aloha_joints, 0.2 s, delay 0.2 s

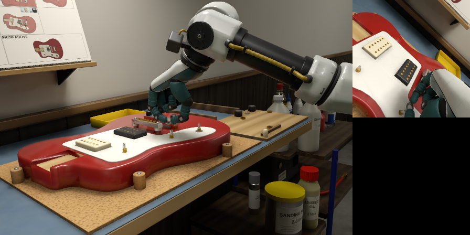R joints 24 -1 92 -13 -80 18, 556 -262 80, 0 0 -100, 94 -34 0, 4, tips 17 33 107, 18 58 108, 7 45 64, -10 42 57, -22 42 52. Torso joints 441. Base. Camera 343 369 258, 29 -93 -24, -96 -29 -4
[0.414, -0.011, 1.598, -0.223, -1.395, 0.315, 0.04, 0.017, 0.033, 0.107, 0.018, 0.058, 0.108, 0.007, 0.045, 0.064, -0.010, 0.042, 0.057, -0.022, 0.042, 0.052, 0.441, 0.000, 0.000, 0.000]

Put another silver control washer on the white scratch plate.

[0.404, -0.012, 1.598, -0.224, -1.386, 0.317, 0.00, 0.018, 0.035, 0.105, 0.019, 0.054, 0.105, 0.007, 0.045, 0.064, -0.010, 0.041, 0.058, -0.021, 0.042, 0.052, 0.441, 0.000, 0.000, 0.000]
